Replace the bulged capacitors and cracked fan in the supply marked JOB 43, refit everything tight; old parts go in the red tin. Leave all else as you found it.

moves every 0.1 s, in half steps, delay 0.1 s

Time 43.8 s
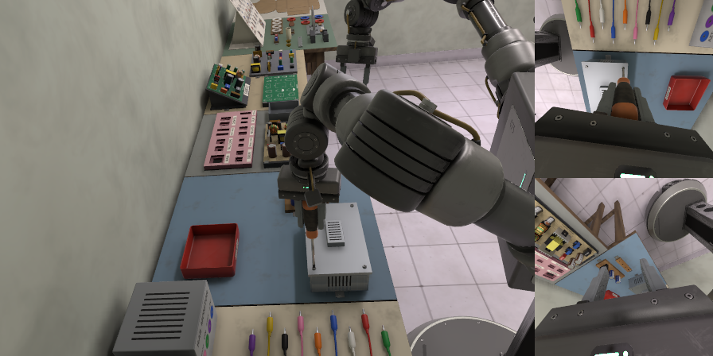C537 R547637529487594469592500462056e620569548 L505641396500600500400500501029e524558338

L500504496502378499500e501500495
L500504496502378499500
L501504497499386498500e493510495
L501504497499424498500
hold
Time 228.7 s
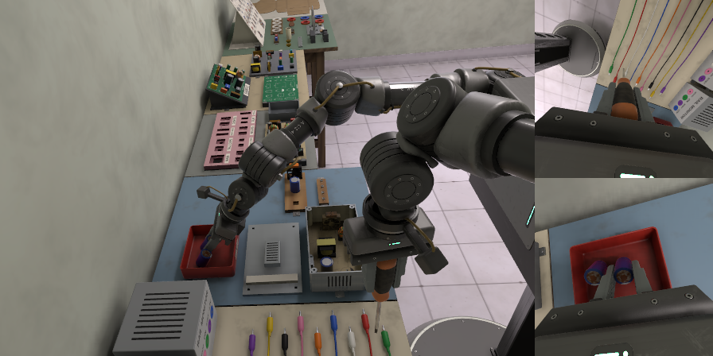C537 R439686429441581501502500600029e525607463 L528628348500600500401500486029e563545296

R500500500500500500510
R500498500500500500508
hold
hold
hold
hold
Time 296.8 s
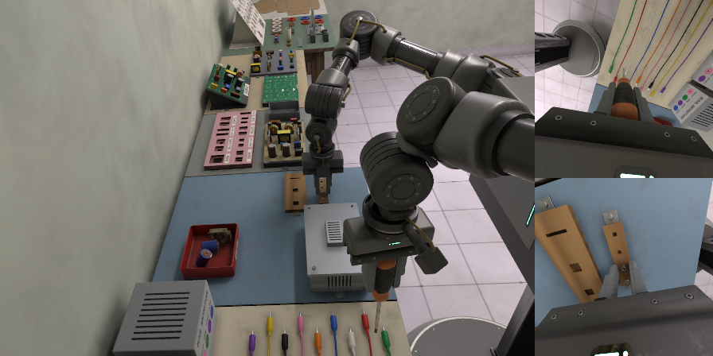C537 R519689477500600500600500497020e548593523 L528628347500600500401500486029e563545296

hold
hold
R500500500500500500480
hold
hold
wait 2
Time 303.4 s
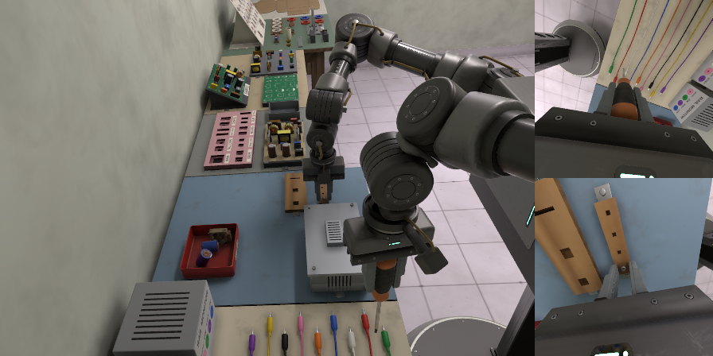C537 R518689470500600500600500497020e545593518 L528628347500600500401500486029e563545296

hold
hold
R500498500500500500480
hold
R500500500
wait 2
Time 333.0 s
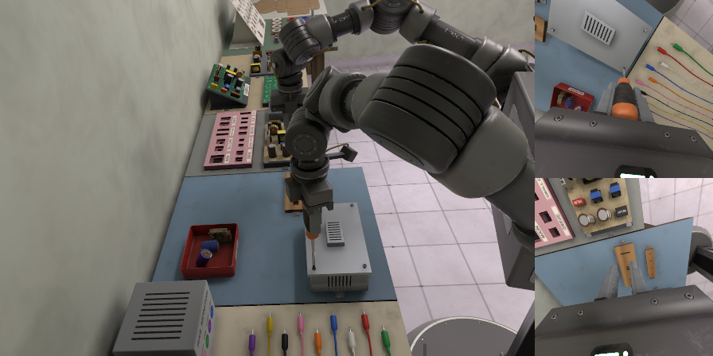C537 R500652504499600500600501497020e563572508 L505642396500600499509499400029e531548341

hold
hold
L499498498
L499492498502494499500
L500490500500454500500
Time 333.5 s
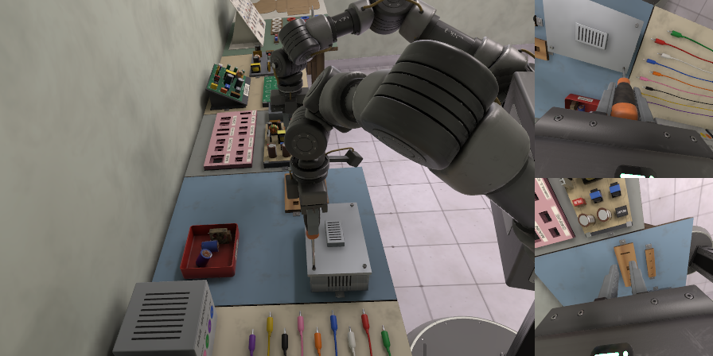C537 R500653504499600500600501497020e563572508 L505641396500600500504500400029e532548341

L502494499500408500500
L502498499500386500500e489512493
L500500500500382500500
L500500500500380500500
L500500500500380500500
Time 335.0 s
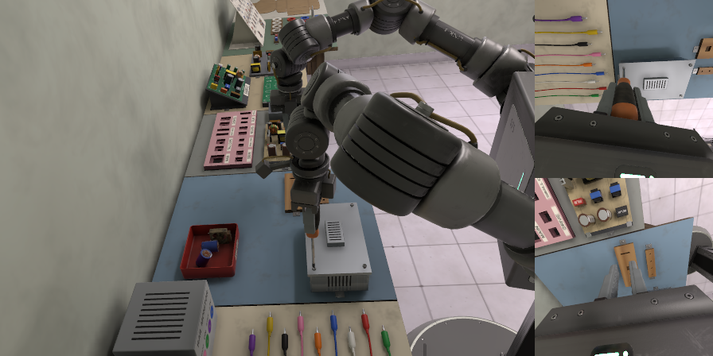C537 R500653504499600500600501497020e563572508 L505641396500600500509500600029e524558337

L500500500500380500500e504494502
L500498500500380500500
L500498500500382500500e496504500
L500500500500382500500e504494502
L500500500500382500500
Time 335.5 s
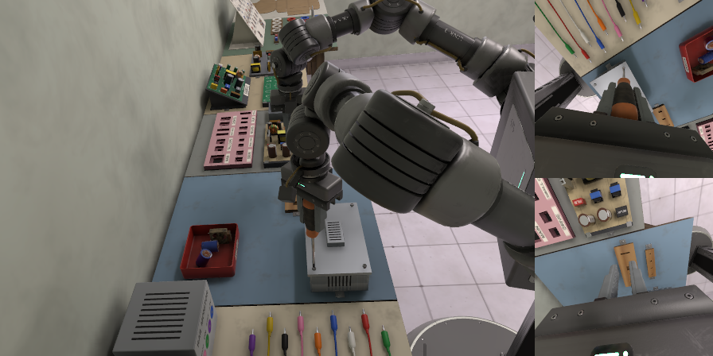C537 R500652504499600500600501497020e563572508 L505641396500600500416500555029e524557337

L502500499500388500500e497506499
L500506500502428499500
L500510500502480499500
L500508500500544500500
L500506500500592500500
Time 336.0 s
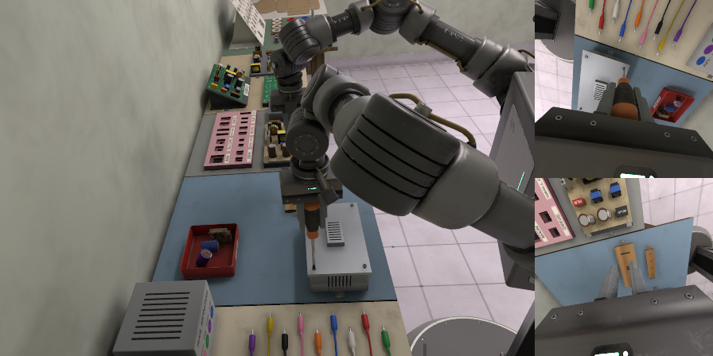C537 R500652504499600500600501497020e563572508 L505642396500600500400500499029e523558337

L500506500500614500500e510486506
L500506500500620500500
L500506500500620500500
L500506500500622500500
L500506500500624500500
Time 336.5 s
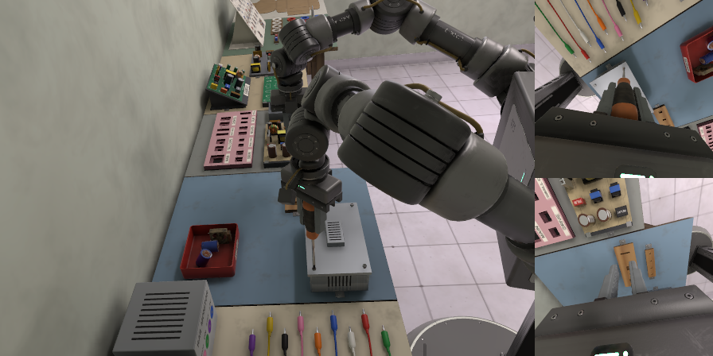C537 R500652504499600500600501497020e563572508 L505642396500600500447500585029e526555338

L500506500500622500500
L499506498500620500500
L499506498500622500500
L499506498500622500500e513484506
L500506500500620500500
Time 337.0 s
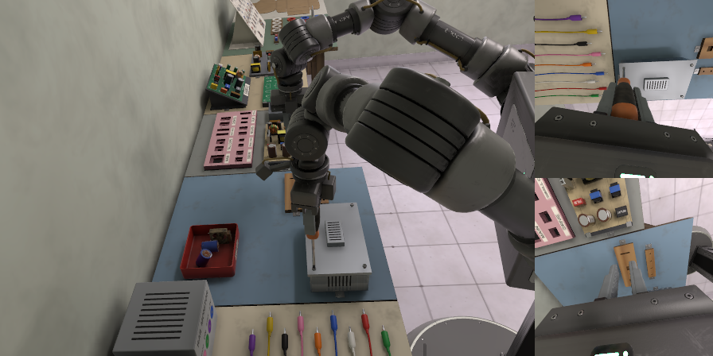C537 R500652504499600500600501497020e563572508 L505642396500600500550500587029e528552339

L500506500500622500500
L500506500500620500500e500500500
L499506498500622500500
L499506498502622499500e498504497
L499506498502622499500e496504498
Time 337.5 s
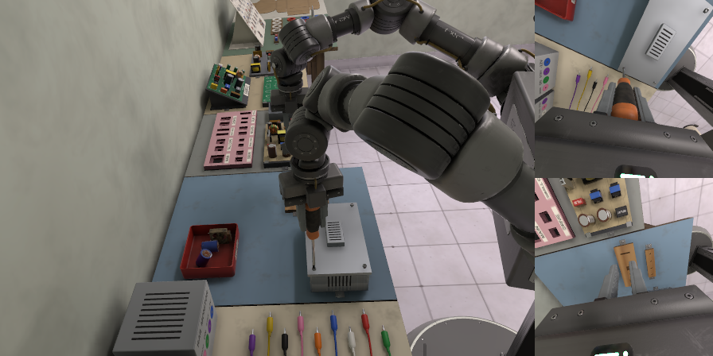C537 R500652504499600500600501497020e563572508 L505642396500600500600500497029e530550340

L500506500500622500500
L500506500500620500500e501500502
L500506500500622500500
L500506500500622500500
L500506500500614500500
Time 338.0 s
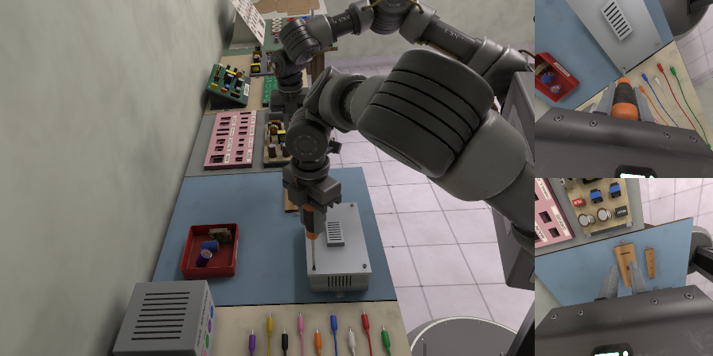C537 R500652504499600500600501497020e563572508 L505642396500600500545500411029e531549341

L500506500500574500500
hold
hold
hold
L500498500
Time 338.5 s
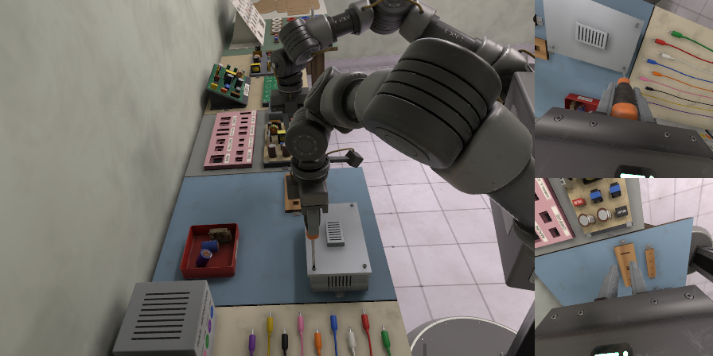C537 R500652504499600500600501497020e563572508 L505642396500600500504500400029e532548341

L500492500500494500500
L500490500500454500500
L500494500500410500500
L500500500500388500500e487512494
L500500500500382500500
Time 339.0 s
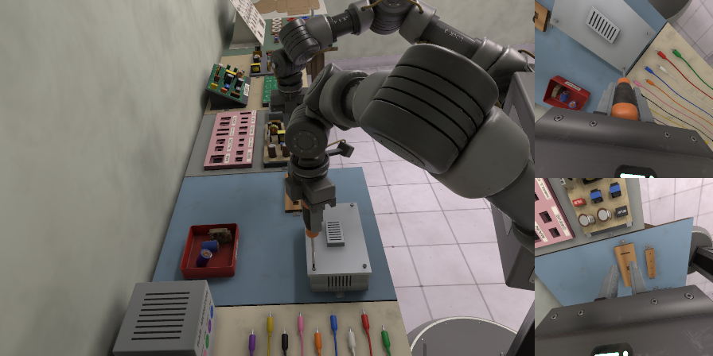C537 R500652504499600500600501497020e563572508 L505641396500600500555500416029e530549340

L500500500500382500500
L502500499500380500500
L502500499500382500500e488512491
L502500499500382500500
L500500500500380500500
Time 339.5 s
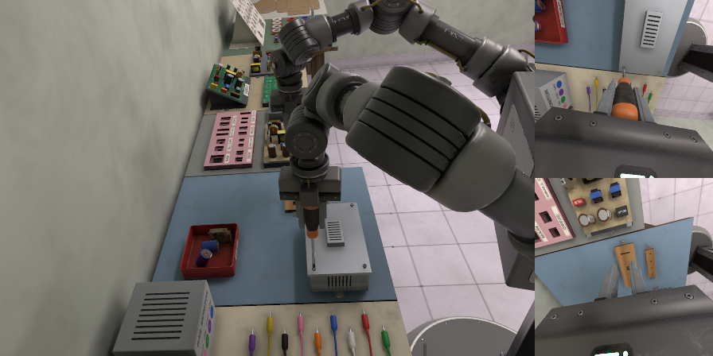C537 R500652504499600500600501497020e563572508 L505641395500600500600500508029e527553338

L500500500500380500500
L500500500500380500500e490514494
L500498500500382500500
L501498502500382500500
L501500502500380500500e498502501
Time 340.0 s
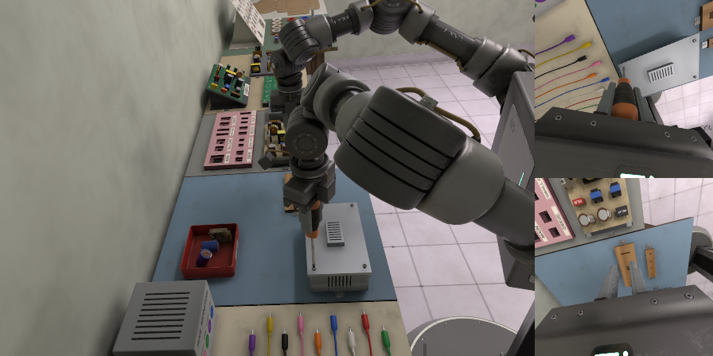C537 R500652504499600500600501497020e563572508 L505641396500600500540500592029e523558337

L500500500500380500500e506494503
L502500499498380501500
L502498499500380500500e498502501
L500500500500382500500e503494501
L500500500500382500500
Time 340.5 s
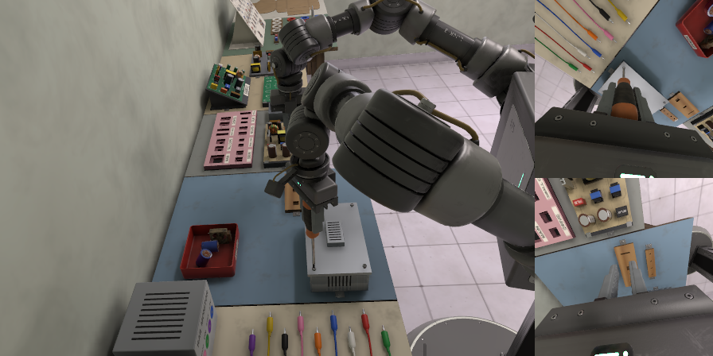C537 R500652504499600500600501497020e563572508 L505641396500600500438500578029e524557337

L501500502500382500500
L500500500500380500500
L499502498500388500500
L500504500500428500500
L500510500500480500500
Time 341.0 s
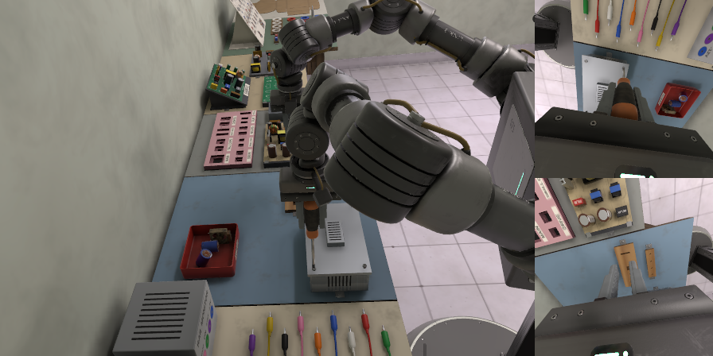C537 R500653504499600500600501497020e563572508 L505641396500600500400500496029e521561336

L500508500500542500500
L500506500500590500500
L500506500500614500500e510486501
L500506500500620500500
L500506500500622500500
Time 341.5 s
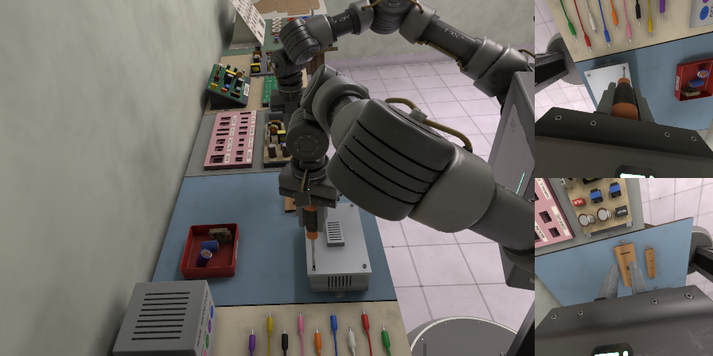C537 R500652504499600500600501497020e563572508 L505642396500600500422500562029e522559337

L500506500500622500500
L500506500500620500500e511484503
L500506500500620500500
L500504500500620500500
L500504500500620500500
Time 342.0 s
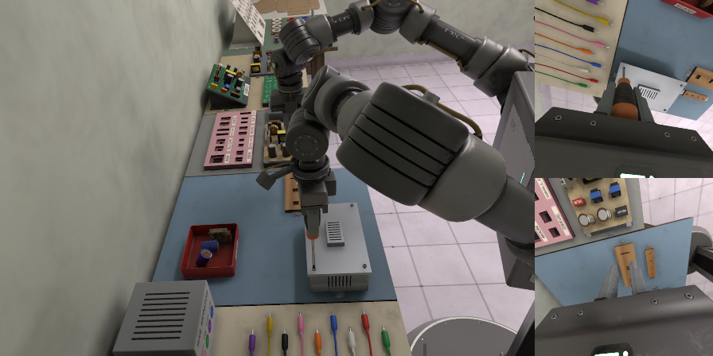C537 R500652504499600500600501497020e563572508 L505642396500600500518500598029e525556338

L499504498500620500500e514484504
L499504498500614500500
L500504500500574500500
hold
L500504500500508500500
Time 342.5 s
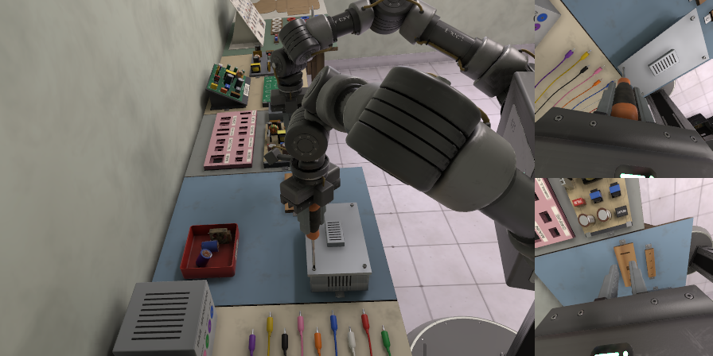C537 R500652504499600500600501497020e563572508 L505642396500600500579500561029e527553339

hold
L502504499501508502500
L502504499500530500500
L500506500500556500500
L500506500500568500500e507490505
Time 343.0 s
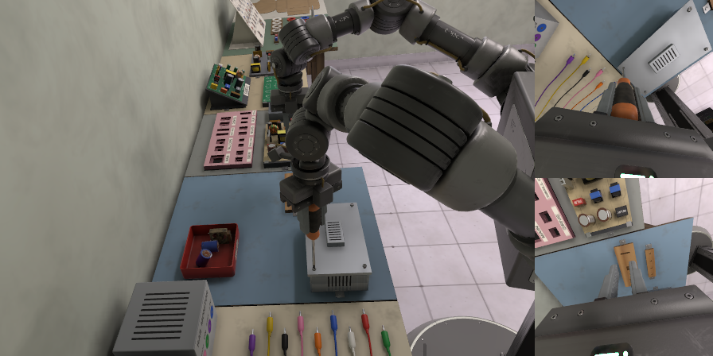C537 R500652504499600500600501497020e563572508 L505642396500600500589500545029e528552339

L500506500500572500500
L500506500500574500500
L500506500500574500500
L499504498500574500500e496506498
L499504498500570500500
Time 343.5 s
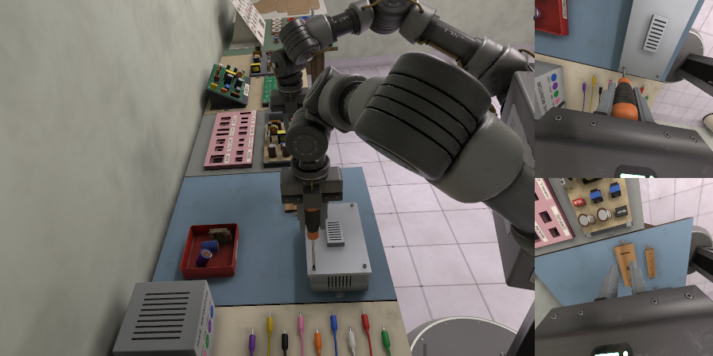C537 R500653504499600500600501497020e563572508 L505642396500600500599500485029e529551340

L499504498500546500500
L500504500500522500500
hold
hold
L500496500
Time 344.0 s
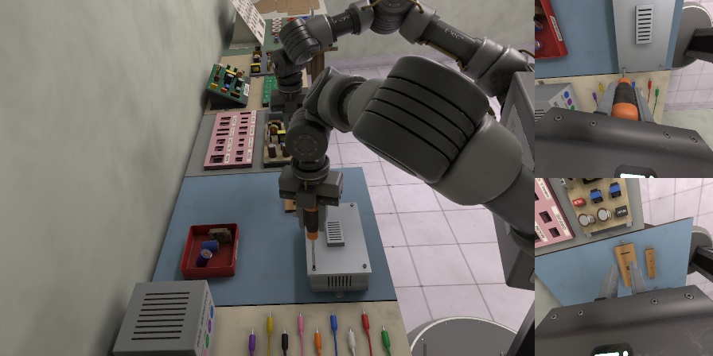C537 R500652504499600500600501497020e563572508 L505642396500600500595500468029e529551340

L500488500
L500476500500508500500
L501466506500500500500
L503460521499458503500
L508466537499412503500
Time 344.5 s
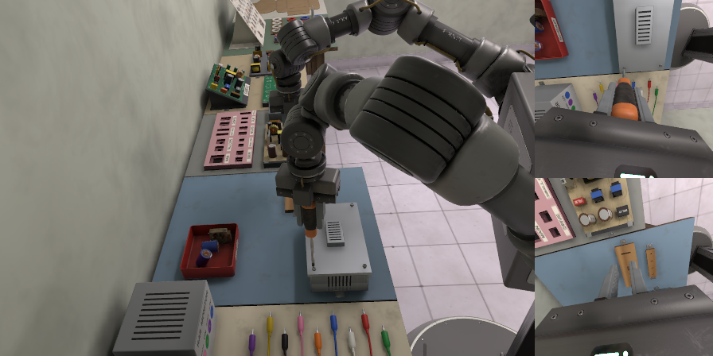C537 R500652503499600500600501497020e563572508 L505637397500600500598500478029e531549341

L505492548500388500500
L500500556499380498500
L500502560500380500500e488518555
L504500563500380500500e492518558
L506498563500380500500e494520559
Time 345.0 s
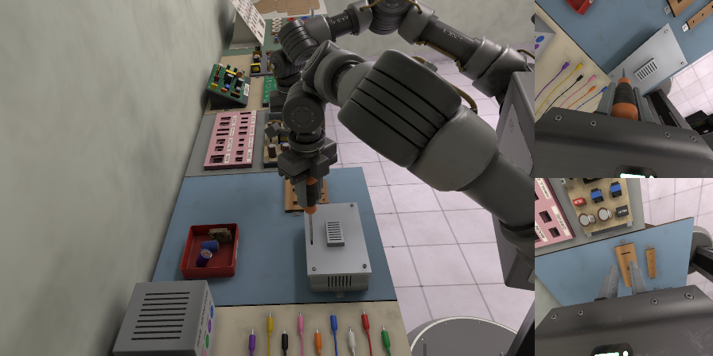C537 R500653504499600500600501497020e563572508 L505636412500600500568500574029e527554353

L505498564500380500500e504512563
L501500562500382500500e511506563
L502500564500380500500e514508564
L503500561500382500500e515510563
L504498563500380500500e519510565
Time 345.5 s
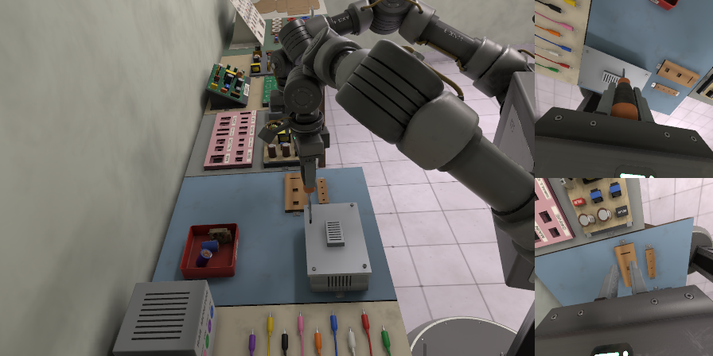C537 R500653504499600500600501497020e563572508 L506636428501600500467500594029e530557370

L502498564499380503500e522512566
L501500562499380503500e523512565
L501502555500380500500e523512556
L502504543502382499500e514518545
L501510530500382500500e510518533
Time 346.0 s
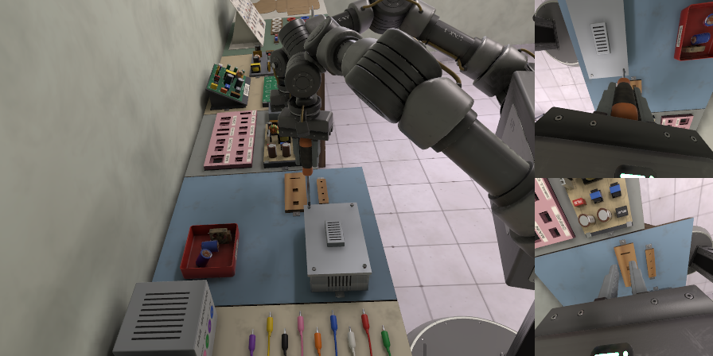C537 R500653504499600500600501497020e563572508 L507636443500600500401500515029e535560386

L499514519500380500500e503516521
L500516507500380500500e495512507
L501518502501388502500e486516499
L502518499500428500500e485516497
L499516498500472500500e489512497
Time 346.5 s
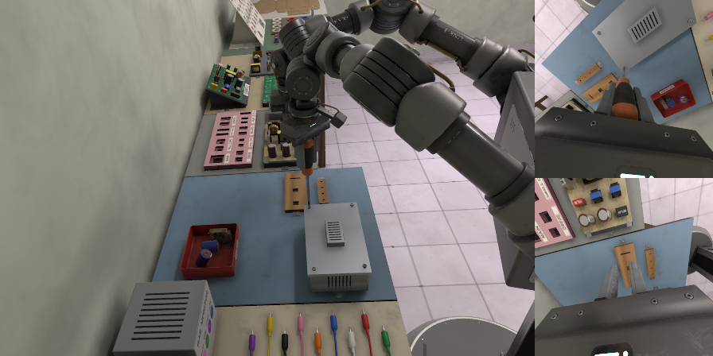C537 R500652504499600500600501497020e563572508 L507641446500600500430500428029e533565388

L499508498500494500500
hold
hold
hold
L498506501500550500500
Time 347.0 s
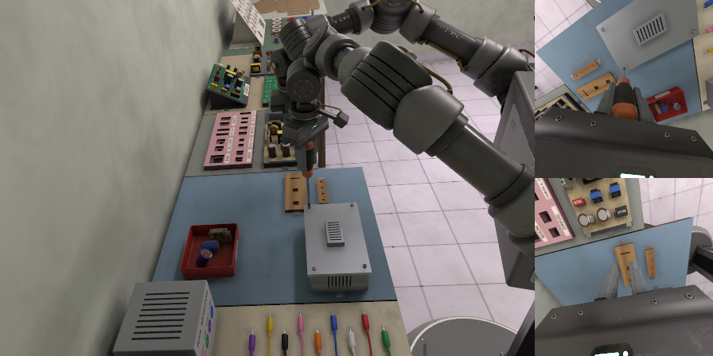C537 R500652504499600500600501497020e563572508 L507641446500600500432500426029e533565388

L500506500500600500500
L500504500500622500500
L500504500500626500500e521474500
L500504500500626500500
L501504502500626500500
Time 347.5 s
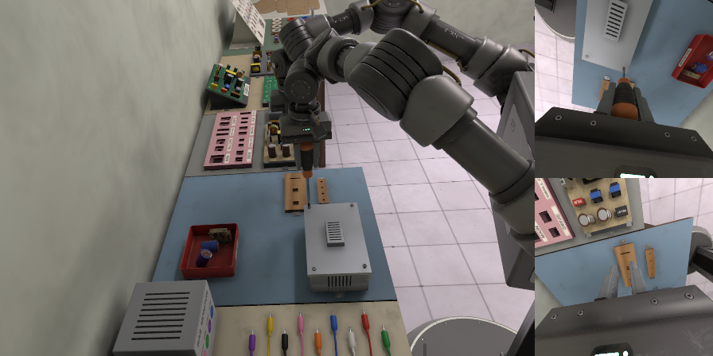C537 R500652504499600500600501497020e563572508 L506641446500600500401500517029e537559388

L501504502500626500500e513490502
L501504502500626500500e505496501
L500504500500626500500e502498499
L500504500500626500500e498502497
L502504499500626500500e495502496
